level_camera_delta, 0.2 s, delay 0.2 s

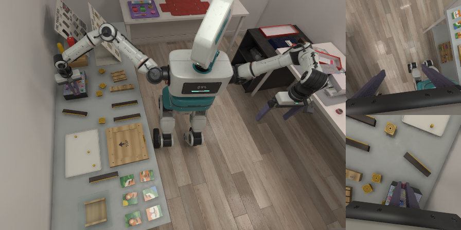R -515 1020 749, 0 100 -1, -90 -1 -44, 14. L 530 696 437, 0 100 0, -99 0 -10, 128. Base. Camera 1121, 9 85 52, 99 -10 0

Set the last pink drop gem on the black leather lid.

R485505610501568500498 L500500500 B500500500
